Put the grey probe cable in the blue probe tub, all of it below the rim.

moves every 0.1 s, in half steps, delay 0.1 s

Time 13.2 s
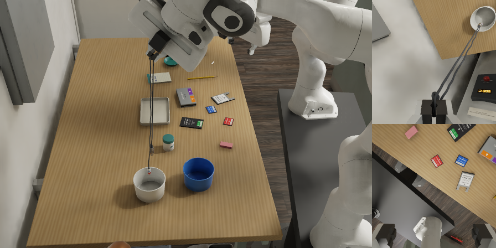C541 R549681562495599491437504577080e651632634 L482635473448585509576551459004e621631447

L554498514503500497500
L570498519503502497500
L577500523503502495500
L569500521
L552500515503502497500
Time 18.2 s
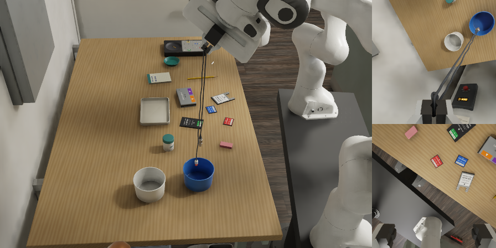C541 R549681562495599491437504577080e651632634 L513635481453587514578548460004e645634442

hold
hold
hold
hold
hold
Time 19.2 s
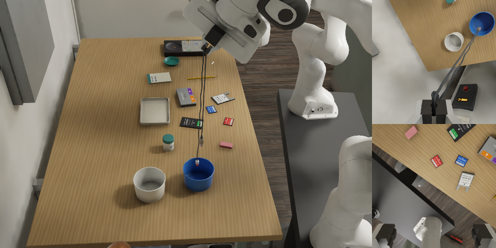C541 R549681562495599491437504577080e651632634 L514638482453587515578549461004e647634441

L503578513502500498500
L503586507
L502584500
L500570500
L500554500
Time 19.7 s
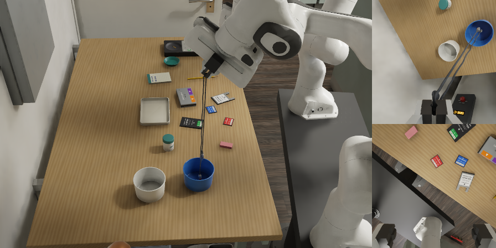C541 R549681562495599491437504577080e651632634 L514660484454587516578549462004e651636440

L502530500
hold
L500500500
hold
hold
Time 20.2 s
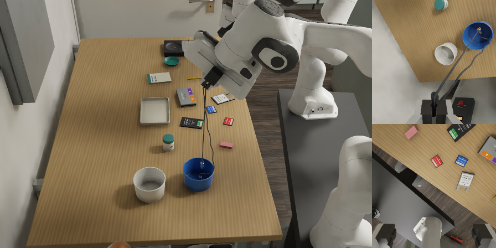C541 R549681562495599491437504577080e651632634 L514665484454587516578549462004e651636440

hold
hold
hold
hold
hold
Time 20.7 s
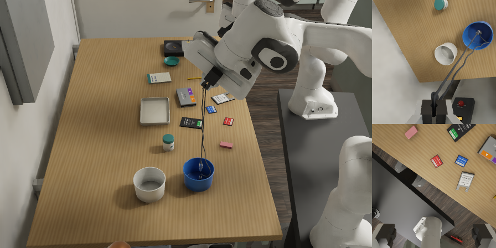C541 R549681562495599491437504577080e651632634 L514665484454587516579549462004e651636440

hold
hold
hold
hold
hold
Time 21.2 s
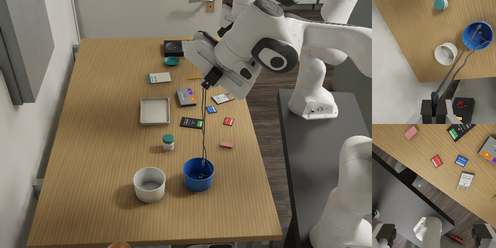C541 R549681562495599491437504577080e651632634 L514665484454587516579549462004e651636440

hold
hold
hold
hold
hold
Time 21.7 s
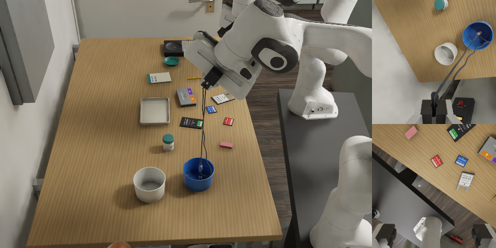C541 R549681562495599491437504577080e651632634 L514665484454587516579549462004e651636440

hold
hold
hold
hold
hold
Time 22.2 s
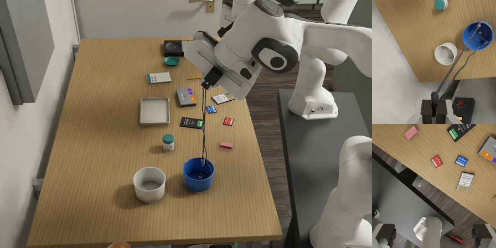C541 R549681562495599491437504577080e651632634 L514665484454587516579549462004e651636440

hold
hold
hold
hold
hold
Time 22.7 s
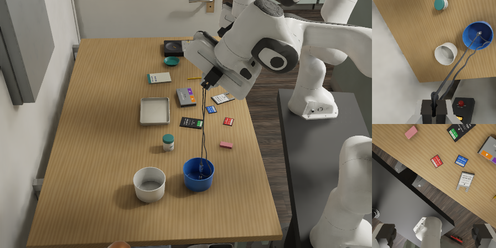C541 R549681562495599491437504577080e651632634 L514665484454587516579549462004e651636440

hold
hold
hold
hold
hold
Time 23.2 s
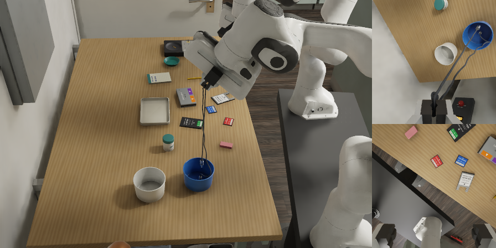C541 R549681562495599491437504577080e651632634 L514665484454587516579549462004e651636440

hold
hold
hold
hold
hold
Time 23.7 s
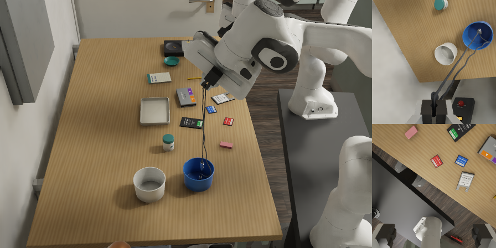C541 R549681562495599491437504577080e651632634 L514665484454587516579549462004e651636440

hold
hold
hold
hold
hold
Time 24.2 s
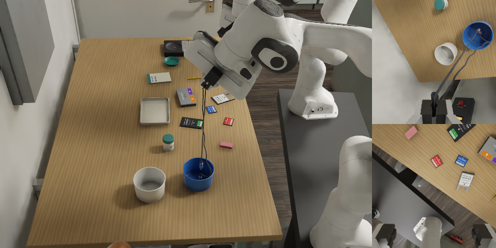C541 R549681562495599491437504577080e651632634 L514665484454587516579549462004e651636440

L491504502
L485510505
L483514504
L483514504500500502500
L483514504
